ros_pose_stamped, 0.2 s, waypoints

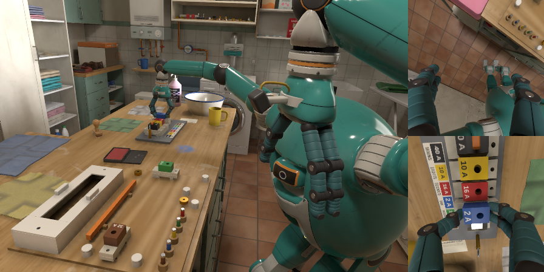R 401 -713 83, 2 -2 -100, 88 -47 3, 39, tips 0 -28 145, 12 28 146, -12 28 146. L 370 295 292, 0 0 -100, 0 -100 0, 126, tips 0 75 145, 12 -74 147, -12 -74 147. Base. Camera 604 585 485, -30 -88 -36, -95 30 5
right_pose: {position: {x: 0.4005, y: -0.7131, z: 0.0829}, orientation: {x: 0.858, y: 0.514, z: 0.004, w: 0.013}}
right_gripper: {position: 0.0389}
right_thumb: {thumb_x: 0.0000, thumb_y: -0.0276, thumb_z: 0.1447}
right_index: {index_x: 0.0115, index_y: 0.0283, index_z: 0.1465}
right_middle: {middle_x: -0.0115, middle_y: 0.0284, middle_z: 0.1465}
left_pose: {position: {x: 0.3695, y: 0.2954, z: 0.2920}, orientation: {x: 1.000, y: 0.001, z: 0.001, w: 0.001}}
left_gripper: {position: 0.1261}
left_thumb: {thumb_x: 0.0000, thumb_y: 0.0751, thumb_z: 0.1455}
left_index: {index_x: 0.0115, index_y: -0.0741, index_z: 0.1465}
left_middle: {middle_x: -0.0115, middle_y: -0.0741, middle_z: 0.1465}
base: {forward: 0.0000, left: 0.0000, turn_left: 0.000}

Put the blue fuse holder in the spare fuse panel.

right_pose: {position: {x: 0.4005, y: -0.7132, z: 0.0809}, orientation: {x: 0.858, y: 0.514, z: -0.001, w: 0.016}}
right_gripper: {position: 0.0236}
right_thumb: {thumb_x: 0.0000, thumb_y: -0.0046, thumb_z: 0.1366}
right_index: {index_x: 0.0115, index_y: 0.0105, index_z: 0.1414}
right_middle: {middle_x: -0.0115, middle_y: 0.0105, middle_z: 0.1415}
left_pose: {position: {x: 0.3695, y: 0.2954, z: 0.2919}, orientation: {x: 1.000, y: 0.001, z: 0.001, w: 0.001}}
base: {forward: -0.0001, left: -0.0001, turn_left: 0.000}
